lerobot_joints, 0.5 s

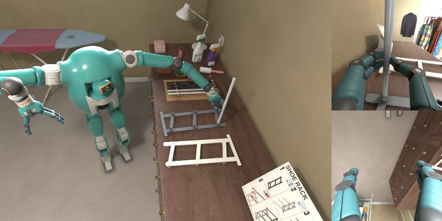R joints 111 97 -70 112 118 -95 -45, 395 -313 352, 11 13 -98, 2 99 14, 126, tips 0 -75 146, 12 74 147, -12 74 147. L joints 44 82 -80 41 61 62 139, 543 679 160, 98 -22 1, -22 -98 0, 8, tips 0 13 144, 12 -13 146, -12 -13 146. Torso joints 468. Base. Camera 1172 -114 1105, -60 35 -72, 46 89 4
{"right_j1.pos": 110.6, "right_j2.pos": 96.8, "right_j3.pos": -70.5, "right_j4.pos": 111.8, "right_j5.pos": 117.7, "right_j6.pos": -94.5, "right_j7.pos": -44.5, "right_grip.pos": 100, "right_thumb_x.pos": 0.0, "right_thumb_y.pos": -74.9, "right_thumb_z.pos": 145.6, "right_index_x.pos": 11.5, "right_index_y.pos": 73.7, "right_index_z.pos": 146.7, "right_middle_x.pos": -11.5, "right_middle_y.pos": 73.7, "right_middle_z.pos": 146.7, "left_j1.pos": 43.6, "left_j2.pos": 81.8, "left_j3.pos": -79.8, "left_j4.pos": 41.3, "left_j5.pos": 61.1, "left_j6.pos": 62.4, "left_j7.pos": 139.3, "left_grip.pos": 7, "left_thumb_x.pos": 0.0, "left_thumb_y.pos": 12.7, "left_thumb_z.pos": 144.1, "left_index_x.pos": 11.5, "left_index_y.pos": -12.8, "left_index_z.pos": 146.3, "left_middle_x.pos": -11.5, "left_middle_y.pos": -12.8, "left_middle_z.pos": 146.2, "t1.pos": 467.9, "forward.pos": 0.0, "left.pos": 0.0, "turn_left.pos": 0.0}

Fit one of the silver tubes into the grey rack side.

{"right_j1.pos": 110.7, "right_j2.pos": 96.5, "right_j3.pos": -70.5, "right_j4.pos": 111.7, "right_j5.pos": 117.6, "right_j6.pos": -94.6, "right_j7.pos": -44.3, "right_grip.pos": 100, "right_thumb_x.pos": 0.0, "right_thumb_y.pos": -74.9, "right_thumb_z.pos": 145.6, "right_index_x.pos": 11.5, "right_index_y.pos": 73.6, "right_index_z.pos": 146.8, "right_middle_x.pos": -11.5, "right_middle_y.pos": 73.6, "right_middle_z.pos": 146.8, "left_j1.pos": 43.3, "left_j2.pos": 78.4, "left_j3.pos": -80.0, "left_j4.pos": 36.2, "left_j5.pos": 60.3, "left_j6.pos": 63.9, "left_j7.pos": 140.6, "left_grip.pos": 0, "left_thumb_x.pos": 0.0, "left_thumb_y.pos": -22.3, "left_thumb_z.pos": 121.0, "left_index_x.pos": 11.5, "left_index_y.pos": 19.2, "left_index_z.pos": 127.3, "left_middle_x.pos": -11.5, "left_middle_y.pos": 18.6, "left_middle_z.pos": 127.7, "t1.pos": 467.6, "forward.pos": 0.1, "left.pos": 0.0, "turn_left.pos": 0.0}
